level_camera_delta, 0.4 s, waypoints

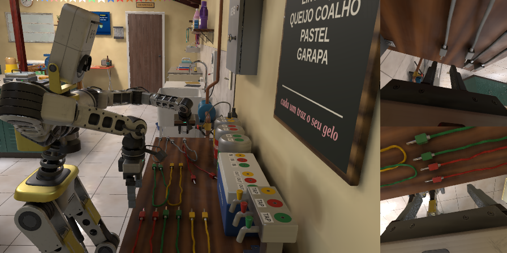R -156 451 795, 0 100 0, 1 0 -100, 110. L -26 486 1543, -5 83 56, -99 1 -10, 32. Base. Camera 553, 1 28 96, 100 -2 0

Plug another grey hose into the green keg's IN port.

R500500500 L505507500502502501500 B500500500
